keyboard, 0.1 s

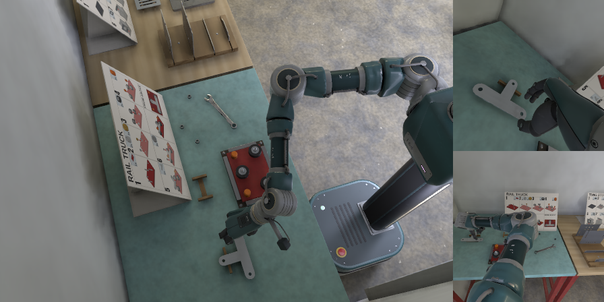R 37 1181 269, 0 100 1, -96 0 -28, 44, tips 15 17 125, 23 76 125, 6 76 125, -10 40 66, -22 39 59. Base. Camera 1245, 0 91 42, 100 0 0

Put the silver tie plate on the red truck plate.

> f7 s3
